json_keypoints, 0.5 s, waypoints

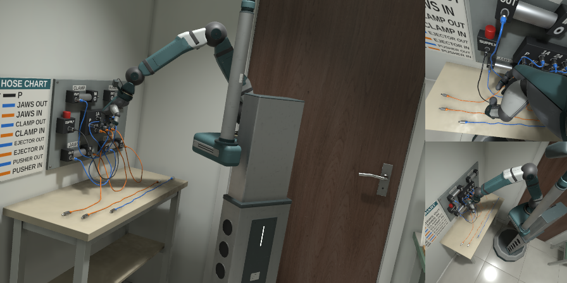R 282 498 291, -45 19 -87, 88 27 -40, 12, tips 18 28 106, 17 66 108, 6 43 74. Base. Camera -1303 1143 602, 80 -58 -18, -56 -81 15
{"arm": {"points": [336.4, 475.7, 396.0, 268.3, 494.0, 297.7, 296.0, 502.7, 285.2], "thumb": [17.8, 28.0, 106.2], "index": [17.5, 65.6, 107.6], "middle": [6.5, 43.5, 74.2]}, "base": [0.0, 0.0, 0.000]}

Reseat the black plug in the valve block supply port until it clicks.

{"arm": {"points": [321.4, 475.4, 407.9, 272.3, 456.5, 298.8, 295.2, 477.0, 289.7], "thumb": [17.7, 27.9, 106.1], "index": [17.5, 65.4, 107.6], "middle": [5.7, 43.2, 74.7]}}
